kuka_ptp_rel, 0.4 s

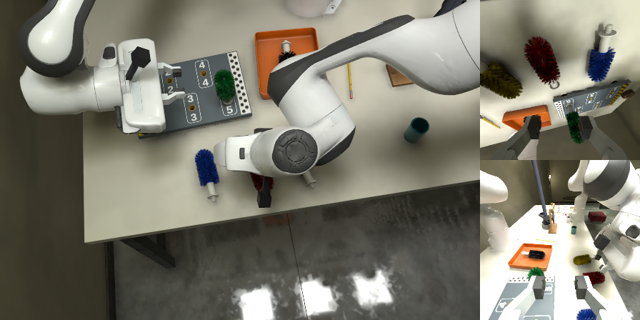R joints -32 54 39 72 22 123 51, 601 -288 272, -79 58 -20, 59 80 -2, 36. L joints 36 34 2 101 35 40 -124, 574 -98 143, -11 -41 -91, 71 -67 21, 46. Camera 826 150 1013, -23 -29 -93, -68 73 -6

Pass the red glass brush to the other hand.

L: PTP_REL {A1 -7.04, A2 4.70, A3 1.31, A4 -2.35, A5 6.30, A6 6.32, A7 1.43}
L: GRIP(66.9)
